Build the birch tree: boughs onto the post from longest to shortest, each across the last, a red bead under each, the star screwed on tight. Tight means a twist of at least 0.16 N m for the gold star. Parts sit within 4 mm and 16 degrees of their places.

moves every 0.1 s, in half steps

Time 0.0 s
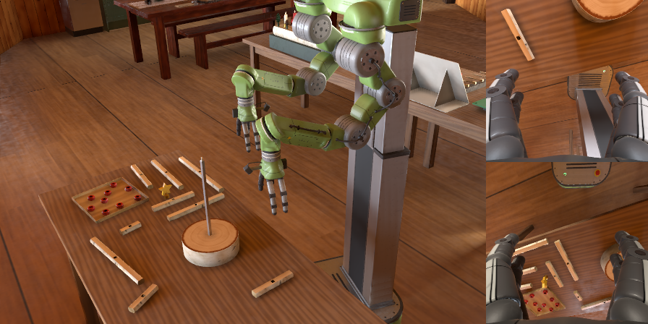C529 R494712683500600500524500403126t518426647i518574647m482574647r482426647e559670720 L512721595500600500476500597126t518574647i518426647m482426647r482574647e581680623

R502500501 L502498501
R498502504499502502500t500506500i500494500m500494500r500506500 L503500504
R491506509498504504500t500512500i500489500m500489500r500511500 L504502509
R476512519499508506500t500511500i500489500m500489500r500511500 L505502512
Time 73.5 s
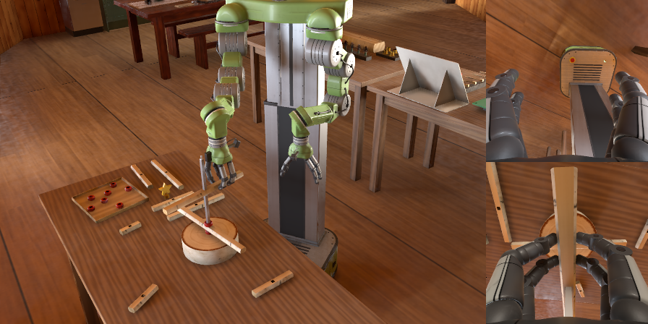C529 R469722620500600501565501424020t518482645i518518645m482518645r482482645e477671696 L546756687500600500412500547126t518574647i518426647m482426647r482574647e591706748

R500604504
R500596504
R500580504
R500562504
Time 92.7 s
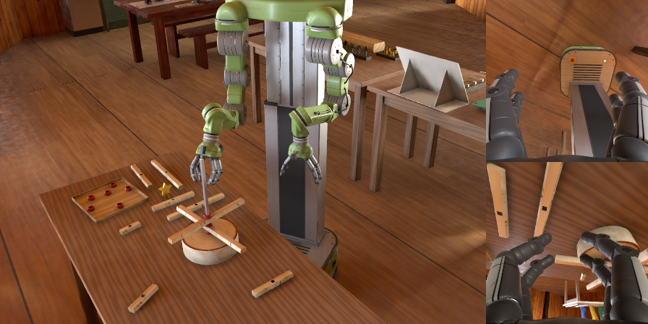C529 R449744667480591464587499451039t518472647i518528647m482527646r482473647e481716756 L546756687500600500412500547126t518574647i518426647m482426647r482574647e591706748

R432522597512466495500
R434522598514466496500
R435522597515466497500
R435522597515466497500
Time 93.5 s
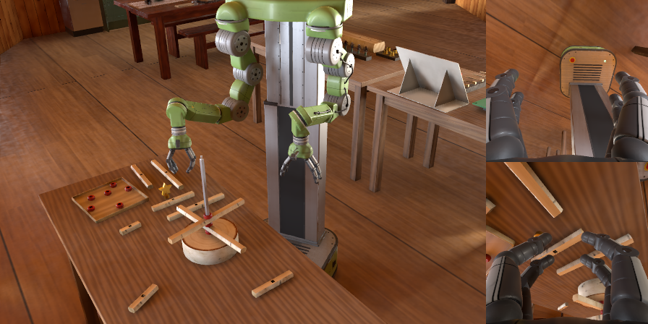C529 R422753707500597477600499498039t518472647i518528647m482527646r482473647e482714766 L546756687500600500412500547126t518574647i518426647m482426647r482574647e591706748

R435522597515466501500
R436522597517466502500
R435522597516466504500
R435522597516466504500
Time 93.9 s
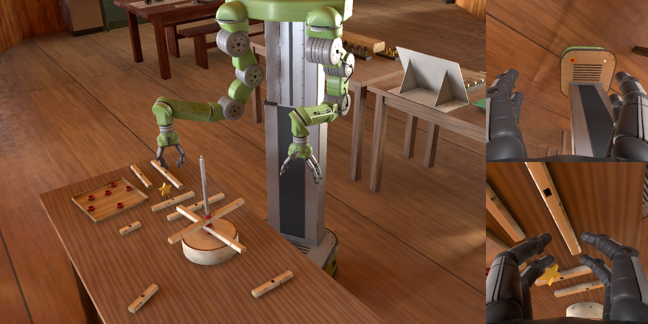C529 R409757727504599486597500523039t518472647i518528647m482527646r482473647e477712765 L546756687500600500412500547126t518574647i518426647m482426647r482574647e591706748

R435522595515466506500
R435522595515466506500
R437520591514466508500
R445516582512470507500
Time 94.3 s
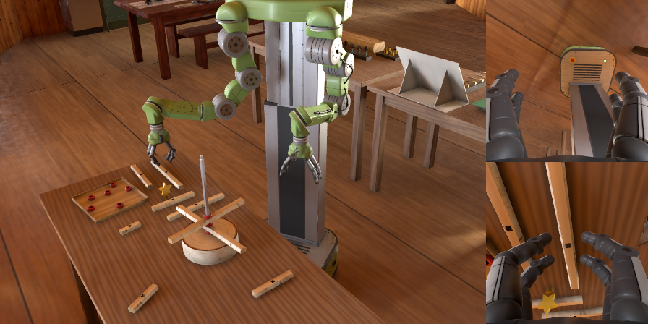C529 R396762746503600495589500546039t518472647i518528647m482527646r482473647e470710765 L546756687500600500412500547126t518574647i518426647m482426647r482574647e591706748

R459514564511478506500
R472508544509486505500
R485504524504492505500
R495500509503496504500
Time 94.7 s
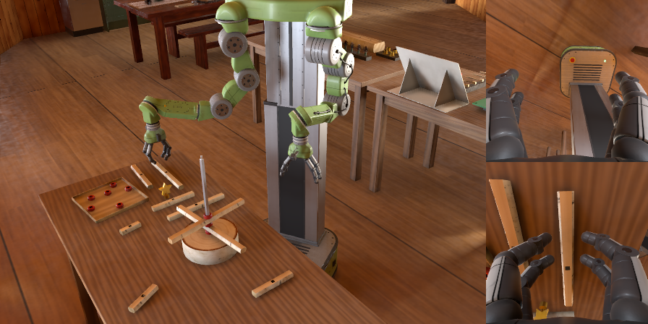C529 R391764754501600499584500554039t518472647i518528647m482527646r482473647e467709766 L545756687500600500412500547126t518574647i518426647m482426647r482574647e591706748

hold
R500498500
hold
R500506500
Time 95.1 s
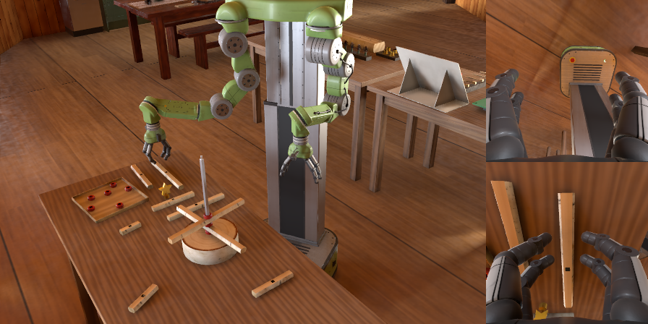C529 R391764754500600500584500554039t518472647i518528647m482527646r482473647e467709766 L546756687500600500412500547126t518574647i518426647m482426647r482574647e591706748

R502516501500502500500
R503530499
R501544498500502500500
R503548499
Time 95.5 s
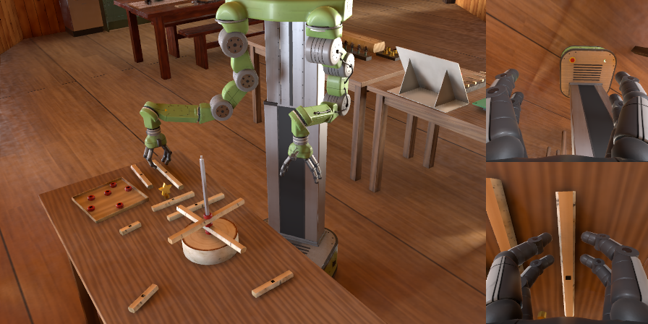C529 R391771754501600500585500553039t518472647i518528647m482527646r482473647e467711766 L546756687500600500412500547126t518574647i518426647m482426647r482574647e591706748

R502536501
R502520501
hold
hold
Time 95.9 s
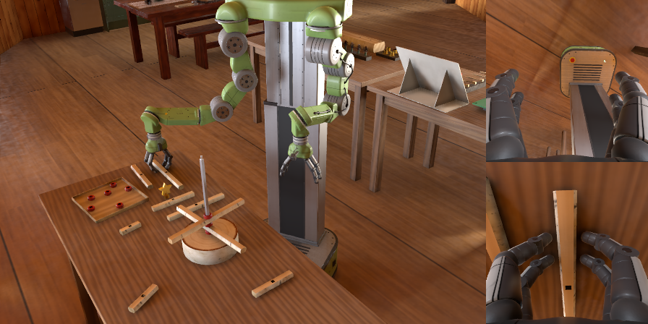C529 R391775754500600500585500553039t518472647i518528647m482527646r482473647e467712766 L546756687500600500412500547126t518574647i518426647m482426647r482574647e591706748

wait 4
R503500499
hold
hold
hold
Rt500506500i500494500m500495500r500506500
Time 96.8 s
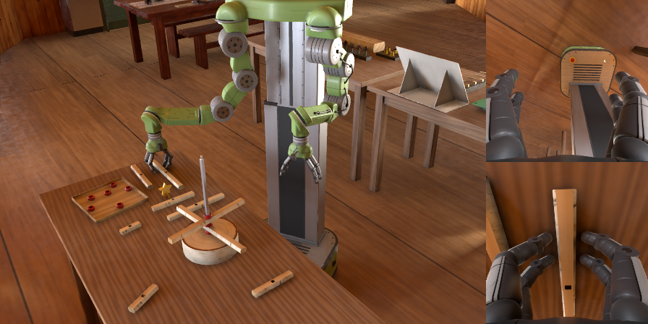C529 R391775754500600500585500553039t518472647i518527647m482527646r482473647e467712766 L546756687500600500412500547126t518574647i518426647m482426647r482574647e591706748

Rt500512500i500489500m500489500r500511500
Rt500504499i500494499m500495499r500506499
Rt500512496i500482494m500483494r500518494
Rt500520491i500472487m500472487r500528487
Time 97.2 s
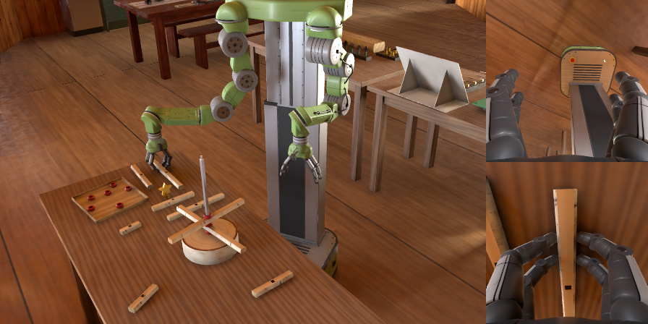C529 R391775754500600500585500553023t518480646i518519646m482519646r482481646e467712766 L546756687500600500412500547126t518574647i518426647m482426647r482574647e591706748

Rt500524489i500467483m500467484r500534483
R500490500t500523489i500467483m500467484
R501480498
R503462490
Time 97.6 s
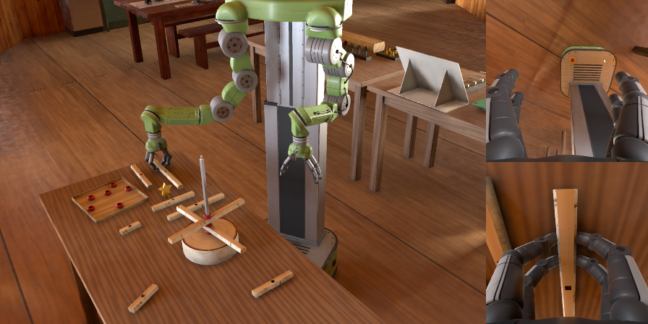C529 R391774754500600500585500553019t518482645i518518645m482518645r482482645e467712766 L545756687500600500412500547126t518574647i518426647m482426647r482574647e591706748

R507442479
R509428457
R513422434501498498500
R515418417501496498500
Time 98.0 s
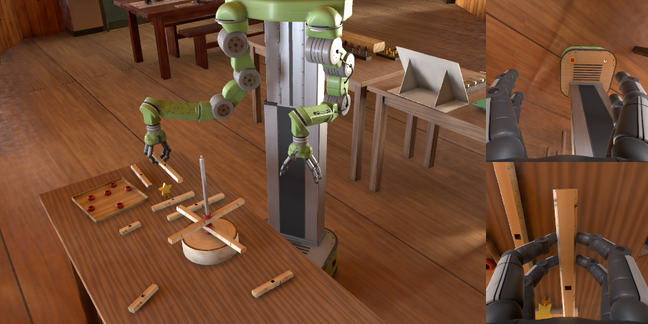C529 R393760746500600500585500553019t518483645i518518645m482518645r482482645e467709764 L546756687500600500412500547126t518574647i518426647m482426647r482574647e591706748

R517418414
R517420414498498499500
R517418414498498499500
R517418414498496499500
